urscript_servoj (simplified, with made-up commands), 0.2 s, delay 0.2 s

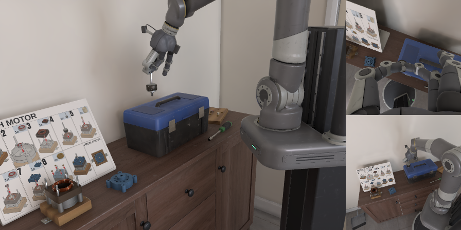R joints 70 -12 32 121 5 47 57, 478 -257 354, 45 -23 -87, -45 -89 0, 2, tips 0 -15 157, 30 94 177, 0 10 160, -30 95 176. Torso joints 723. Base. Camera 473 915 555, -7 -95 -31, -100 8 -3
servoj([1.2295, -0.2131, 0.5660, 2.1109, 0.0895, 0.8259, 0.9979])
rq_move(252)
set_thumb([0.000, -0.015, 0.157])
set_index([0.030, 0.094, 0.177])
set_middle([0.000, 0.010, 0.160])
set_ring([-0.030, 0.095, 0.176])
set_torso([0.723])
set_base([0.000, 0.000, 0.0000])

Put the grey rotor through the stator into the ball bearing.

servoj([1.1271, -0.1422, 0.7093, 2.0609, 0.0452, 0.7905, 1.0890])
rq_move(255)
set_thumb([0.000, -0.008, 0.153])
set_middle([0.000, -0.002, 0.152])
set_base([0.000, 0.000, -0.0001])
